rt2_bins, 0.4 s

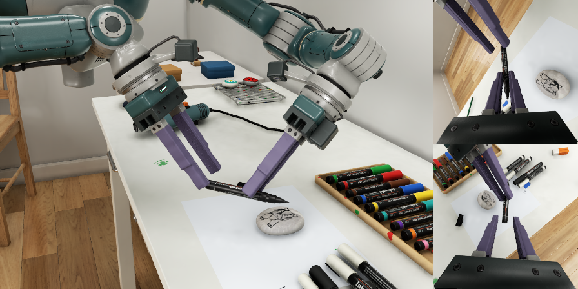R 319 144 118, 32 48 -82, 73 -68 -11, 32. L 359 199 102, 2 -66 -75, -65 57 -51, 12. Camera 856 -41 390, -87 33 -38, 35 94 0

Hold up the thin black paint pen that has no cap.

0 134 136 113 128 128 128 154 128 128 128 128 128 128 255
